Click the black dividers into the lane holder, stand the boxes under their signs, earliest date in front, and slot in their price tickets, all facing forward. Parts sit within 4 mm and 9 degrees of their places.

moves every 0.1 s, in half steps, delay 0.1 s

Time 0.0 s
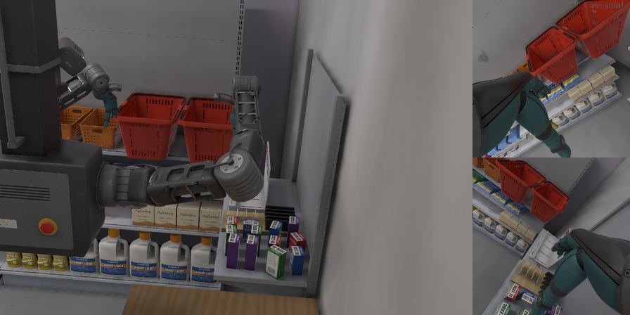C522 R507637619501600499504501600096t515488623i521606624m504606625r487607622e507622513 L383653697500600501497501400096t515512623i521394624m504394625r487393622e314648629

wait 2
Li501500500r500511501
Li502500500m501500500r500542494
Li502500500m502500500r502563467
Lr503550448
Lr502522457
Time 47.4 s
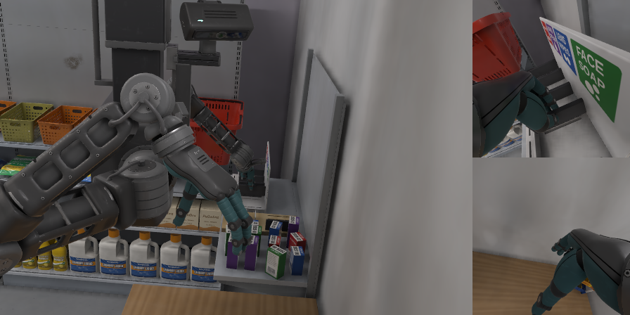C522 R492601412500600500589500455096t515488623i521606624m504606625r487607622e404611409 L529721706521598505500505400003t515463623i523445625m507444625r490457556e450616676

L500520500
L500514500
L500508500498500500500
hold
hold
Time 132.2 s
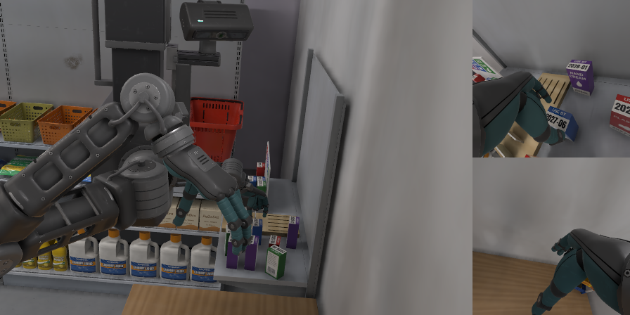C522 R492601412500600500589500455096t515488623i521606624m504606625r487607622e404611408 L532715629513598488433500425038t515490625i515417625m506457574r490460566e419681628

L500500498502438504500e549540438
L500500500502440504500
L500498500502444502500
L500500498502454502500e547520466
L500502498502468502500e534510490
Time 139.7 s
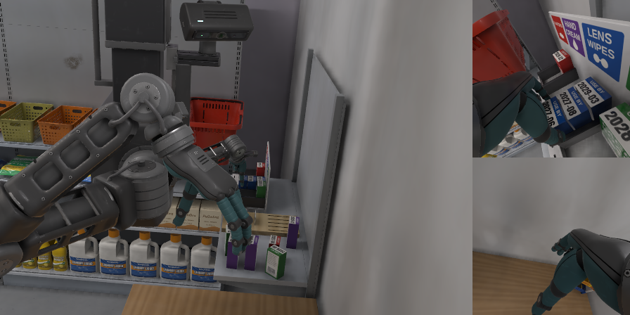C522 R492601412500600500589500455096t515488623i521606624m504606625r487607622e404611408 L520718716514599501496501400040t515492625i515417625m506457567r490459559e438683637

L502450490m500500505
L503456470r500500503
L507470440498502500500
L510476411498508500500m500500501
L512480401500518500500
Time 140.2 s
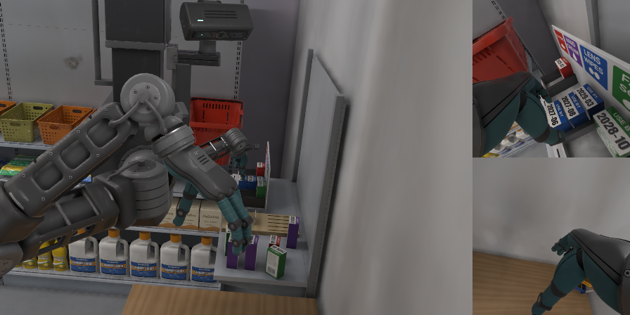C522 R492601412500600500589500455096t515488623i521606624m504606625r487607622e404611408 L520709709515599500495501400039t515491625i515416625m506456574r490460566e436682637

L512486405500530498500e459504478
L512490413498538498500e455496486
L512494421498540498500
L513494425498540498500
L513498427498540498500
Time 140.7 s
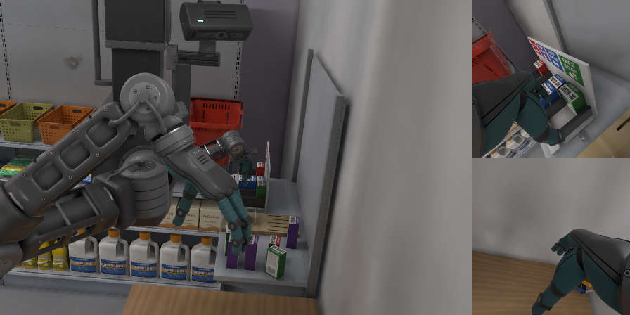C522 R492601412500600500589500455096t515488623i521606624m504606625r487607622e404611408 L524705686515599497470501405039t515491625i515416625m506456574r490460566e427683631

L513498429498540498500
L515498431498538498500
L515498433498538496500e476486507
L515500435498540496500
L513500437496540498500
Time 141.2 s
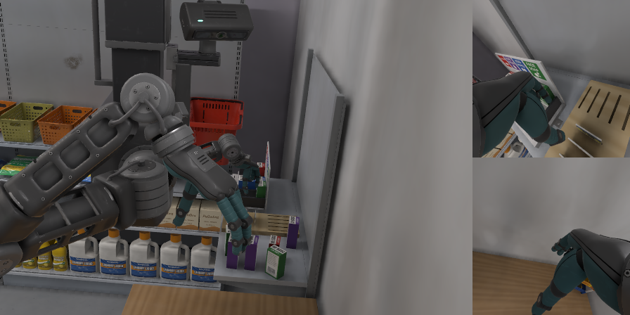C522 R492601412500600500589500455096t515488623i521606624m504606625r487607622e404611408 L528705666514598490436501423039t515491625i515416625m506456574r490460566e418680630

L515500439496538498500
L515500439498538498500
L515500439498540498500
L513500441498540498500
L515500441496540498500
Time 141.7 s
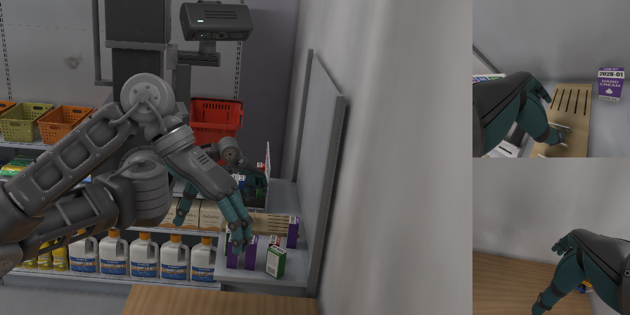C522 R492601412500600500589500455096t515488623i521606624m504606625r487607622e404611408 L531705651511598484416501446039t515491625i515416625m506456574r490460566e417677633

L513502439496538500500
L515502439498538500500
L515500441498540500500
L515500439496540500500
L515500439496538498500
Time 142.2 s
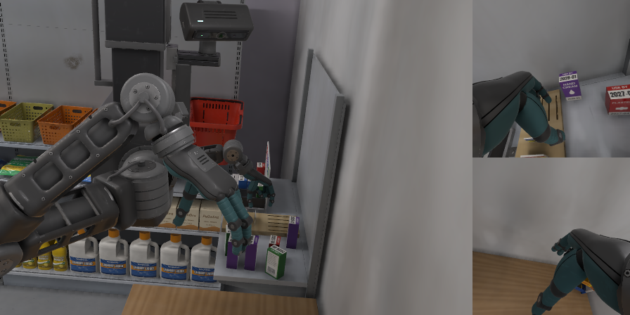C522 R492601412500600500589500455096t515488623i521606624m504606625r487607622e404611408 L535705636505598480402501479039t515491625i515416625m506456574r490460566e419674640

L517500437496538498500
L517502437498540500500
L517500437498540500500
L515502435496540500500
L515502433496538500500
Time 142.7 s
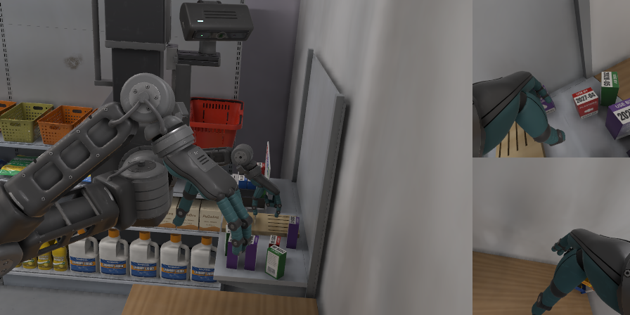C522 R492601412500600500589500455096t515488623i521606624m504606625r487607622e404611408 L539705619498597478401501514039t515491625i515416625m506456574r490460566e428672648

L517502431496538502500
L519502429498540502500
L519504427498540500500
L517506423498538500500
L514508419496538502500
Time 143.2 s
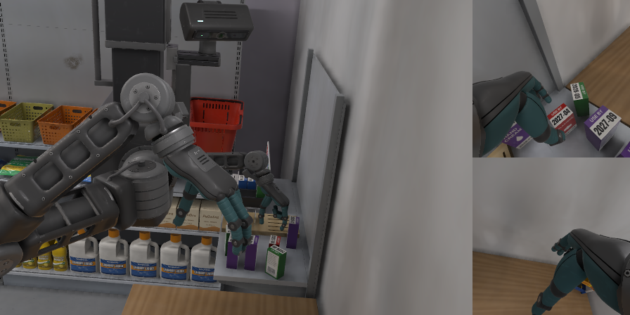C522 R492601412500600500589500455096t515488623i521606624m504606625r487607622e404611408 L543706600488597478413500550039t515491625i515416625m506456574r490460566e446673651

L514510415496538502500
L513516423498528500500
L509524438500514500500
L504522460500504500500
L501512482
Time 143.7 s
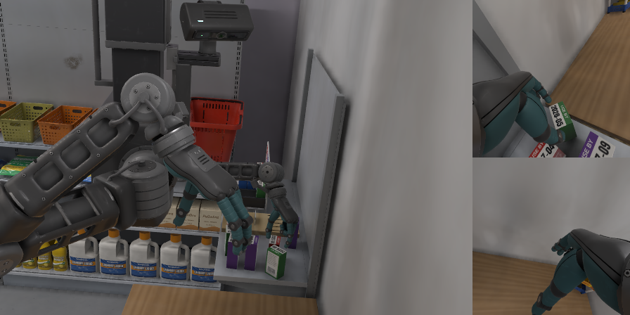C522 R492601412500600500589500455096t515488623i521606624m504606625r487607622e404611408 L546711581481596481428500569039t515491625i515416625m506456574r490460566e458678645

hold
hold
hold
L500512500
L500526502
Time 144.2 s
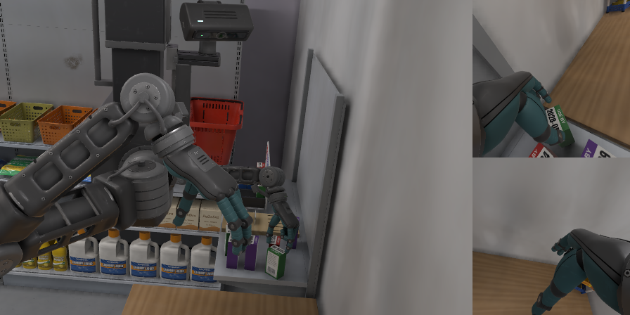C522 R492601412500600500589500455096t515488623i521606624m504606625r487607622e404611408 L546711580482596481427500569039t515491625i515416625m506456574r490460566e458678644

L500532502
L500528500
L500518500
hold
hold
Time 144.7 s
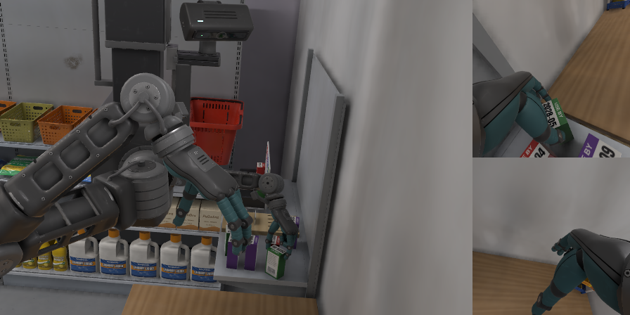C522 R492601412500600500589500455096t515488623i521606624m504606625r487607622e404611408 L546718580482596481427500569039t515491625i515416625m506456574r490460566e457679643

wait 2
Lt500496500i500505500
hold
Lt500496500i500505500
Lt500496500i500501500
Lt500499500i500502500
Lt501495499i501507499m500500498r500499499
Lt501491499i501511499m500500497r500500497
Lt500489499i501512499m500500497
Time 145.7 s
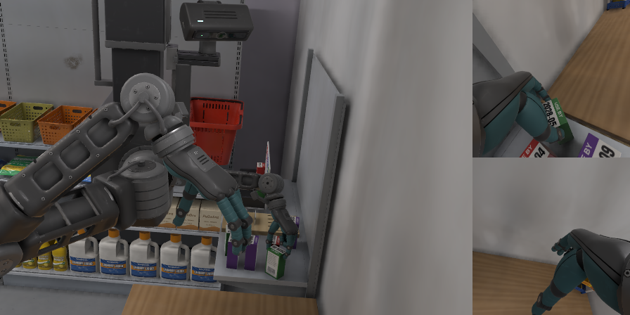C522 R492601412500600500589500455096t515488623i521606624m504606625r487607622e404611408 L546718580482596481427500569033t515487624i515421625m506456574r490460566e457679643

L500496500t500488499i501512499m500500497r500500497
L500476500t500487499m500500497r500500497
L500450498m500500497r500500497
L498422492i501512498m500500497r500500497e514492507
L494404490e516490507
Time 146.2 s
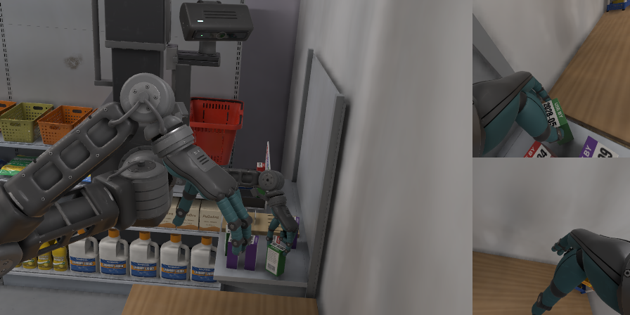C522 R492601412500600500589500455096t515488623i521606624m504606625r487607622e404611408 L546711580482596481427500569032t514486624i515422626m506456568r490460560e459678645

L494402502500490500500t502488498m500500497r500499497
L495414524500476500500
L497434556500460500500m500500497
L496452582498448500500t501488499m500499498r499499499
L495474604498440500500e425486521
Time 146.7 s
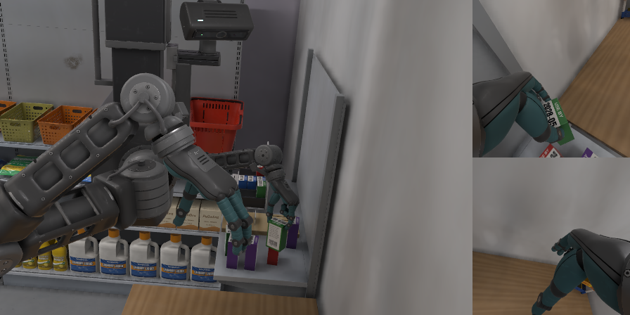C522 R492601412500600500589500455096t515488623i521606624m504606625r487607622e404611408 L545690586487597478415501553032t516487624i515423625m506456564r490459557e454673650

L493490614500436502500e416492508
L489504617500436502500t500487499m500499499r500499499e416498494
L487510617500436500500e417504482
L483518617502436500500e423512469
L481518613502436500500
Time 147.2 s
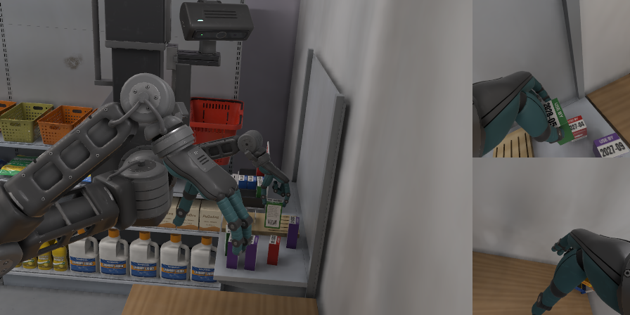C522 R492601412500600500589500455096t515488623i521606624m504606625r487607622e404611408 L543689615501596472400501499033t515487624i515423625m506455563r490457555e433673648

L477518609502436500500
L473518607502436500500
L469518604500436502500
L466516600500436502500
L464512598502436500500
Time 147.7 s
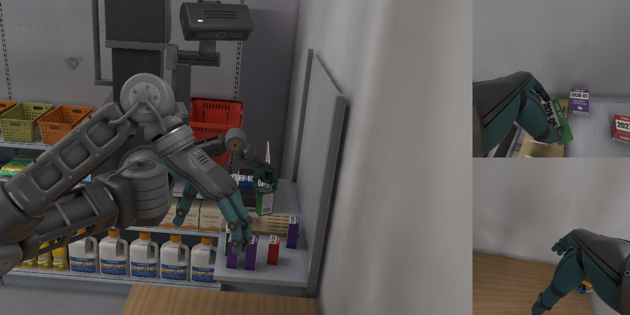C522 R492601412500600500589500455096t515488623i521606624m504606625r487607622e404611408 L537693640514596476413501450033t515487624i515423625m506454562r490457555e422676639

L460510598502436500500
L458510598500436502500
L458510600500436502500
L463512604502438502500e517516483
L471512605502440500500e530514497
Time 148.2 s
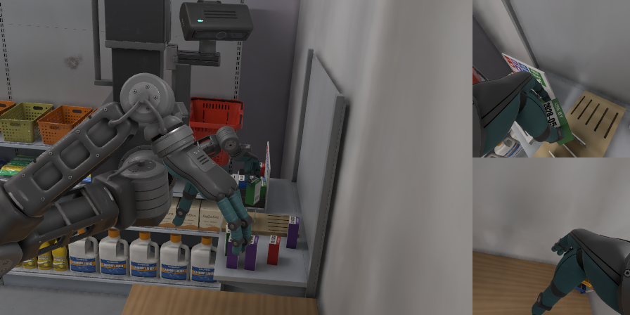C522 R492601412500600500589500455096t515488623i521606624m504606625r487607622e404611408 L526695669526596489458500409033t515487624i515423625m506454562r490457555e421682628

L491512611500444500500e551512514
L509514608500454502500e563508525
L520518587500472502500e553502528
L519524559
L511518530
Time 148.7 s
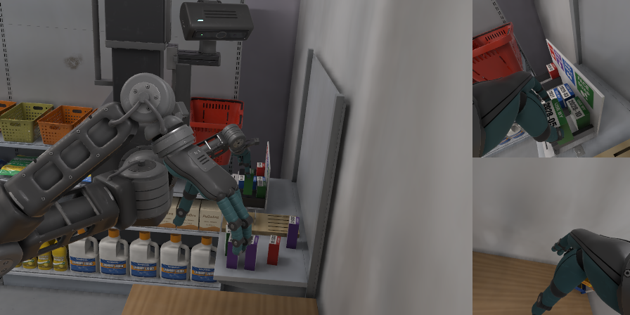C522 R493601412500600500589500455096t515488623i521606624m504606625r487607622e404611408 L525698693528596498495500400033t515487624i515423625m506454562r490457555e431683632

L504508510502500500500
hold
hold
hold
hold
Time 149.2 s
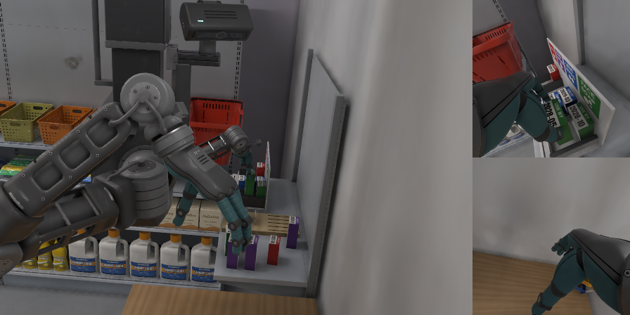C522 R492601412500600500589500455096t515488623i521606624m504606625r487607622e404611408 L526701697528596499496501400033t515487624i515423625m506454562r490457555e433683634

L506518500
L512536499498500498500
L512550499
L508550500
L504542500
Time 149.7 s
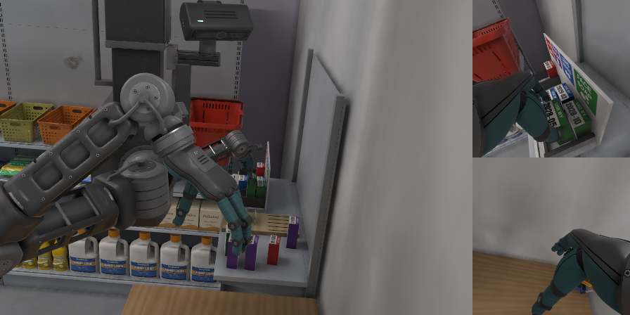C522 R492601412500600500589500455096t515488623i521606624m504606625r487607622e404611408 L528708697528596498496500400033t515487624i515423625m506454562r490457555e434685631

L502530500
L500516500
hold
hold
hold
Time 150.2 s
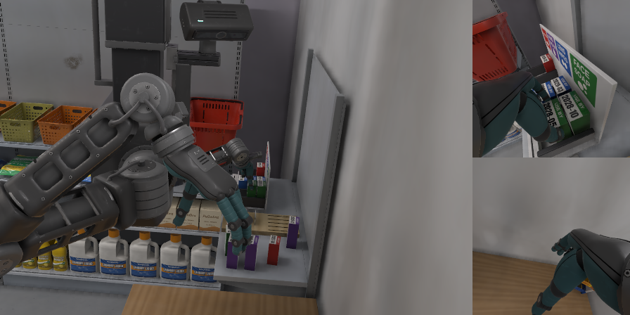C522 R492601412500600500589500455096t515488623i521606624m504606625r487607622e404611408 L529713697529596499496500400033t515487624i515423625m506454562r490457555e434685630

L500502500t502491499i501509499
Lt500497500i500503500
Lt500501500i500499500
Lt500503500i500497500
Lt500504500i500495500
hold
L500500500t500501500i500497500m500501503r500501503
Lm500501506r500501505
L500496500t500499500r500501505
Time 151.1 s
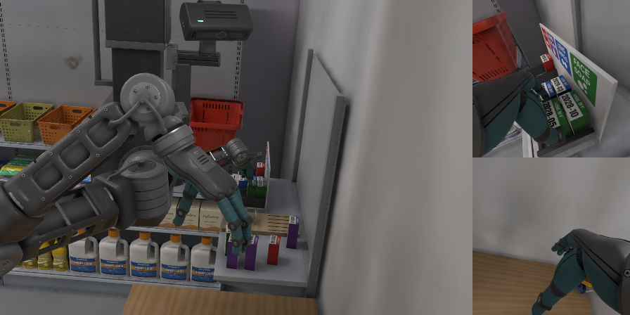C522 R492601412500600500589500455096t515488623i521606624m504606625r487607622e404611408 L529714697529596499496500400040t515491624i515417625m506455563r490458556e434686630

L500478500m500500506r500501506e498494510
L502458496m500500505r500501505e501492514
L501456480m500501505r500501504e498498504
L502466458e496504492
L503478426e491510478
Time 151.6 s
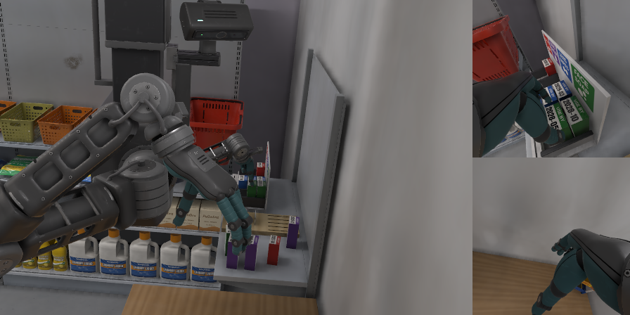C522 R492601412500600500589500455096t515488623i521606624m504606625r487607622e404611408 L529707696529596499496500400039t515491624i515417625m506456573r490460565e434685631

L506482404e491512468
L509490391500502500500r500500501e490514462
L511494391e492512464
L511498391500504500500e494512466
L511498391e499512468
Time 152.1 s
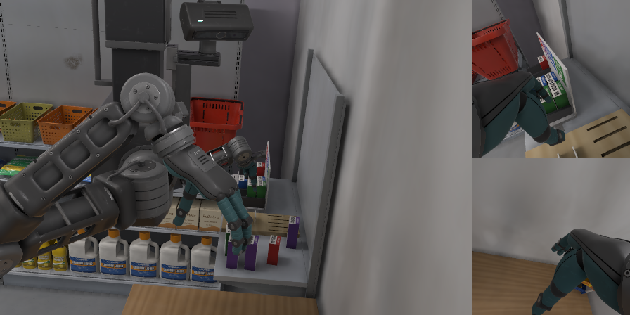C522 R492601412500600500589500455096t515488623i521606624m504606625r487607622e404611408 L531703672529596499495500400039t515490624i515417625m506457574r490460566e431688624

L511498391498504502500
L511498391498504502500
L513498391500506500500
L511500391e509510470
L509500391500504500500e513508471
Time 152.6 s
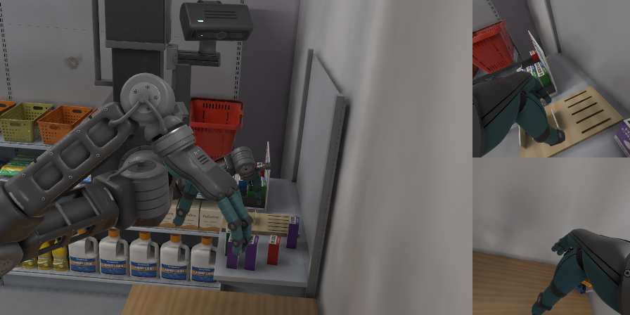C522 R492601412500600500589500455096t515488623i521606624m504606625r487607622e404611408 L534703641528596498491501400039t515490624i515417625m506457574r490460566e433691613

L507498392498504500500e517508475
L505496390498504500500e522506489
L503494392500504502500e526504497
L497492394500504502500e525506485
L493490392498504500500e523508467
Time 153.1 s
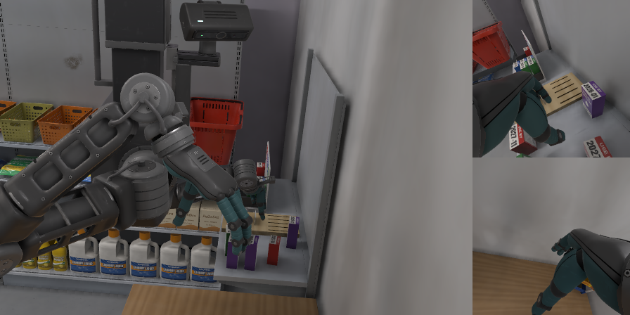C522 R492601412500600500589500455096t515488623i521606624m504606625r487607622e404611408 L535702616528596498488501401039t515490624i515417625m506457574r490460566e437693611

L483486395498504500500e512510455
L476484405500504500500e502506448
L477494431
L482506455
L491508480
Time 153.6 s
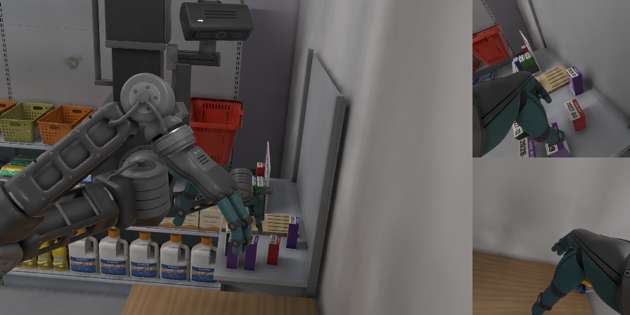C522 R492601412500600500589500455096t515488623i521606624m504606625r487607622e404611408 L531699591528596497486501401039t515490624i515417625m506457574r490460566e439694600

L496502494
hold
hold
B499500500
B490501501
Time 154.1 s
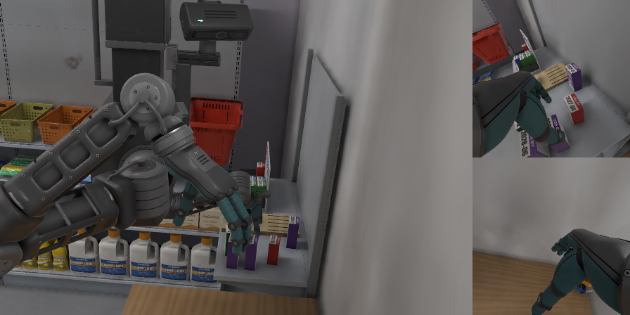C522 R492601412500600500589500455096t515488623i521606624m504606625r487607622e404611408 L530700589528596497485501401039t515490624i515417625m506457574r490460566e438694599

B475502503
B461503505
B455504506
B459505506
B473503504
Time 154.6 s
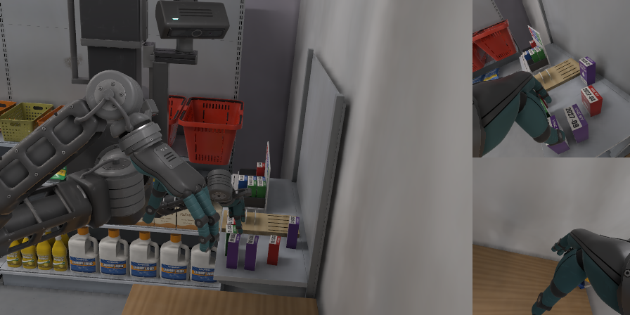C522 R478601413500600500590500456096t515488623i521606624m504606625r487607622e393611408 L513700590528596497487501401039t515490624i515417625m506457574r490460566e424694599

hold
hold
hold
hold
hold
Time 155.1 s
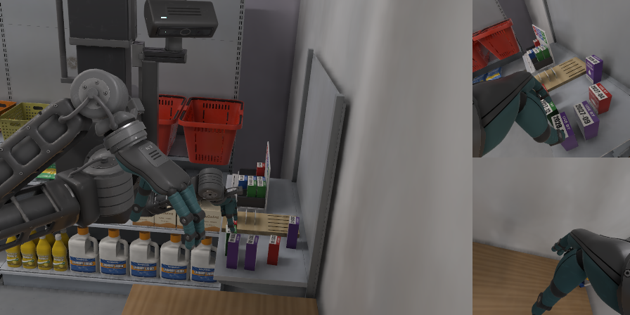C522 R475601414500600500590500457096t515488623i521606624m504606625r487607622e387611408 L509700591528596497487501401039t515490624i515417625m506457574r490460566e417694600

hold
hold
hold
hold
hold
L502512500
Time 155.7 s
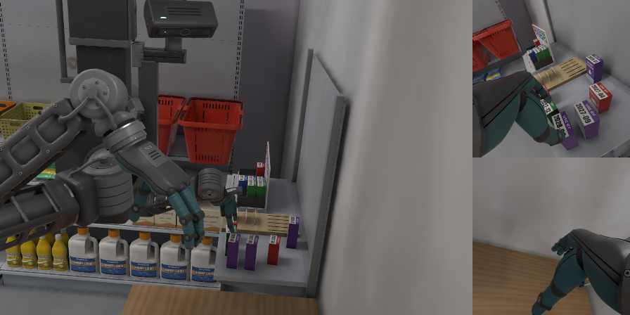C522 R474601414500600500590500457096t515488623i521606624m504606625r487607622e387611408 L509700591528596497487501401039t515490624i515417625m506457574r490460566e417694600

L502526500
L502540500
L500542500
L500530500
hold
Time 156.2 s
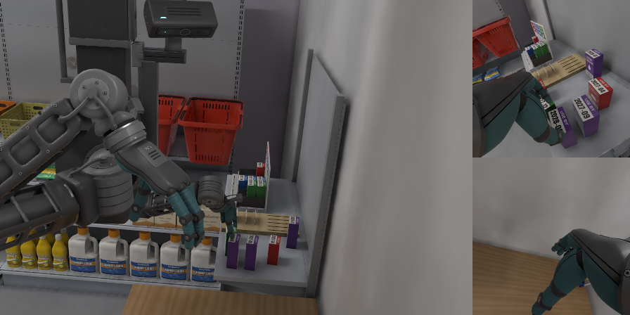C522 R474601414500600500590500457096t515488623i521606624m504606625r487607622e387611408 L509708591528596497487501401039t515490624i515417625m506457574r490460566e413694600

hold
hold
hold
L500514500
L500528500500498500500
L498534500
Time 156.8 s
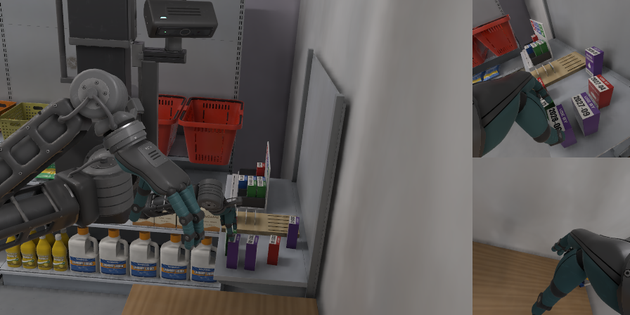C522 R474601414500600500590500457096t515488623i521606624m504606625r487607622e387611408 L509709591528596497487501401039t515490624i515417625m506457574r490460566e413694600

L498530500
L500518500
hold
hold
hold
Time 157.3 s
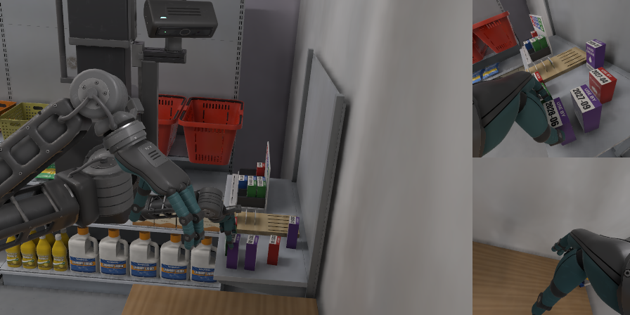C522 R474601414500600500590500457096t515488623i521606624m504606625r487607622e387611408 L509715591528596497488501401039t515490624i515417625m506457574r490460566e411693600

hold
hold
L502500498
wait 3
Lt500496500i500505500
hold
Lt500496500i500505500
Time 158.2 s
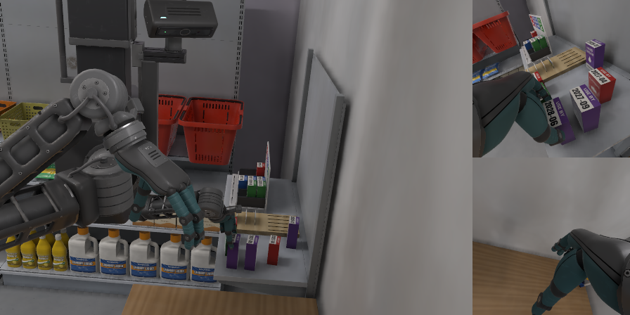C522 R474601414500600500590500457096t515488623i521606624m504606625r487607622e387611408 L509715591528596497488501401036t515489625i515419625m506457574r490460566e411693600

Lt500496500i500501500
Lt500499500i500502500
Lt501495499i501507499m500500499r500500498
Lt500491499i501512499m500500497r500500497
Lt500489499i501512499
L500496500t500488499i501512499m500500497r500500497e504500506
L498476498t501487499m500500497r500500497e510502504
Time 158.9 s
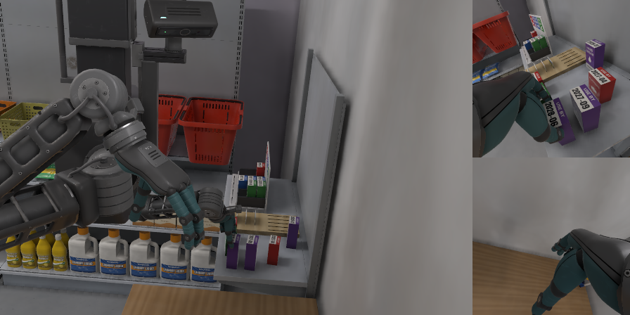C522 R474601414500600500590500457096t515488623i521606624m504606625r487607622e387611408 L509715591528596497488501401032t515487624i515423625m506457571r490460564e411693600

L498452496i501512498m500500497e518504497
L495426482m500500497r500499497e527506483
L495410468
L496400460m500500497r500499497e541506430
L504400466e535498392
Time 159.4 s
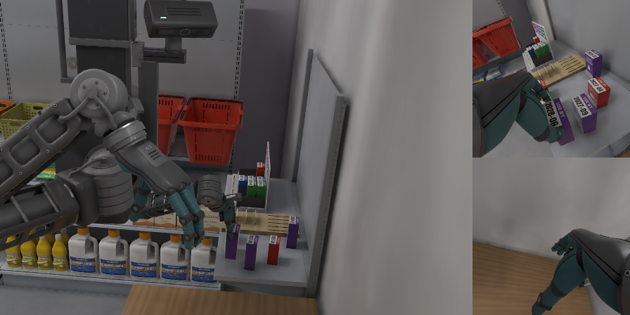C522 R474601414500600500590500457096t515488623i521606624m504606625r487607622e387611408 L508699586528596497488501401031t515486624i515423625m506457567r490459559e418695594

L521414483m500500497r500499498e539492394
L538434506500500498500e553492432
L556458538500500494500e564502493
L567474561499498488500m500499499r500499499e568508547
L570488583501498486500e558508581
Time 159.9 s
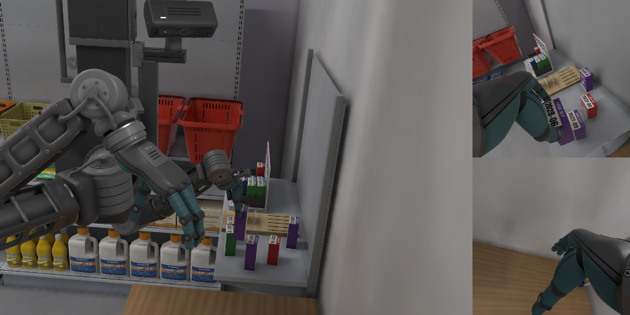C522 R474601414500600500590500457096t515488623i521606624m504606625r487607622e387611408 L515682586529596497488500401031t515486624i515423625m506457563r490458557e429694580

L562498595499498484500e533504575
L549504604499498484500e507504558
L535506609499498486500e492502544
L523506615499498486500e482500549
L513506618499498486500e474496579
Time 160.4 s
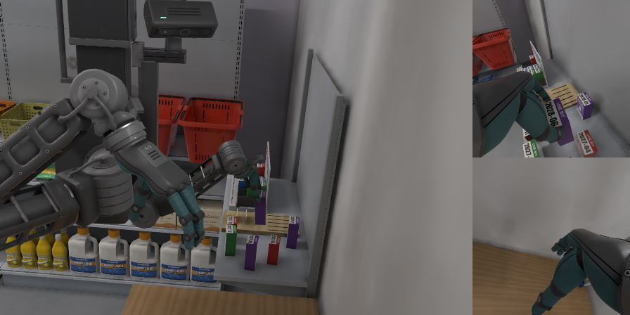C522 R474601414500600500590500457096t515488623i521606624m504606625r487607622e387611408 L530681610541591497490501401032t515486624i515423625m506456563r490457556e437695596

L501504618499498488500e467490608
L493500618500498490500e464488592
L487496619500498492500e466490552
L483496615500498494500e475496521
L481494615500498496500e481496519
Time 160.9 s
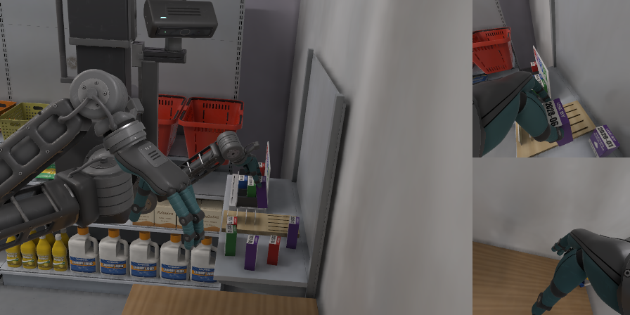C522 R474601414500600500590500457096t515488623i521606624m504606625r487607622e387611408 L530681641549587497491501400032t515486624i515423625m506456563r490457556e429693615

L481494615e487492529
L481492617e496488540
L485492615500498502500e504486544
L491492617500496504500e516482551
L499492616502496508500e525476557
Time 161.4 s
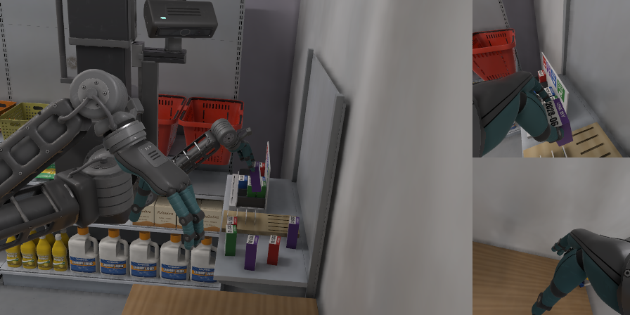C522 R474601414500600500590500457096t515488623i521606624m504606625r487607622e387611408 L526679670551586497492501400032t515486624i515423625m506456563r490457556e427690623

L505490616503498512500e533470563
L509488616501498512500e539464566
L515486615501496512500e543458566
L519486615503496514500e545450566
L523488615503498516500e547444564
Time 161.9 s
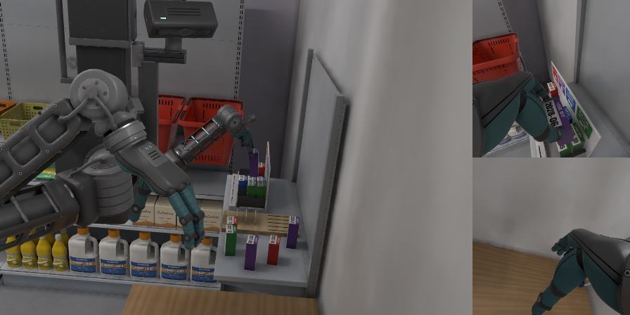C522 R474601414500600500590500457096t515488623i521606624m504606625r487607622e387611408 L526677700542591498495500400032t515486624i515423625m506456563r490457556e436682639

L527496611501498516500e549440560
L528512599501498514500
L530532583503498514500
L529562561
L526584539502500504500
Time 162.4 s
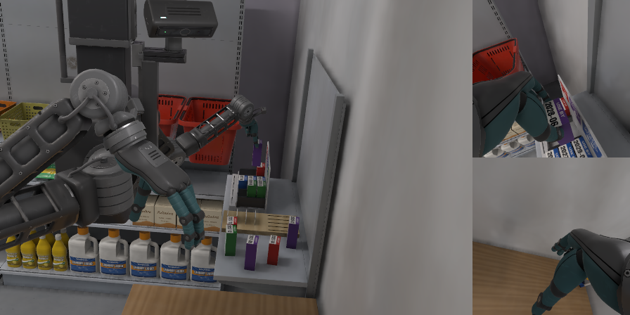C522 R474601414500600500590500457096t515488623i521606624m504606625r487607622e387611408 L532679727530595499497500400032t515486624i515423625m506456563r490457556e448668653

L521592517
L514580503
L510548498
L504518498
hold
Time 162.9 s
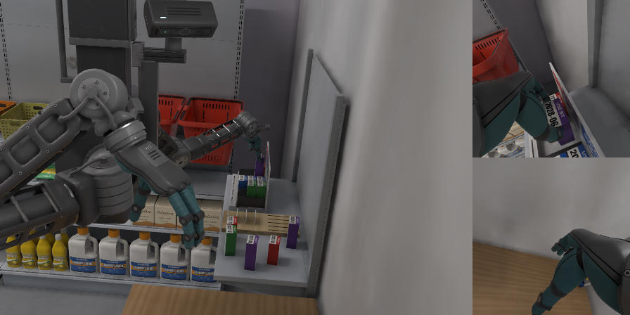C522 R474601414500600500590500457096t515488623i521606624m504606625r487607622e387611408 L537697733528596499497500400032t515486624i515423625m506456563r490457556e452668652

hold
L506520496500500496500
L510538492498500494500
L508552492498500494500
L504550498
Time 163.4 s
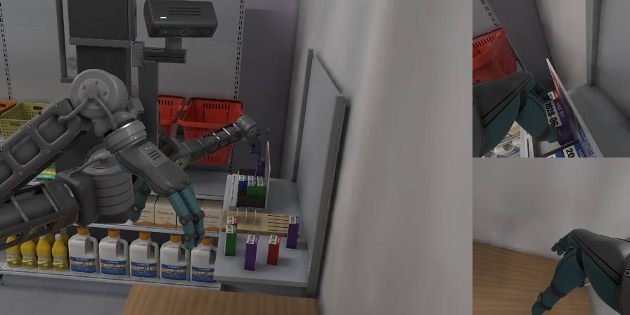C522 R474601414500600500590500457096t515488623i521606624m504606625r487607622e387611408 L538702732531595499497500400032t515486624i515423625m506456563r490457556e452670650

L502544500
L502534498
L502518498
hold
hold
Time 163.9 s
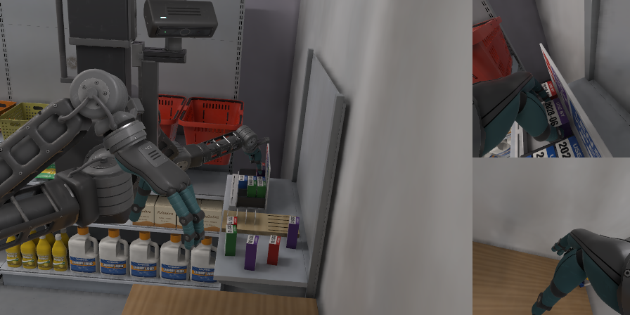C522 R474601414500600500590500457096t515488623i521606624m504606625r487607622e387611408 L539710732532595499496500400032t515486625i515423625m506456563r490457556e452671648

Lt501491499i501509499
Lt500497500i500503500
Lt500501500i500499500
Lt500503500i500497500
Lt500505500i500496500
Li500496500m500501505r500502504
Lt500502500m500501506r500501505
Lm500500506r500501505
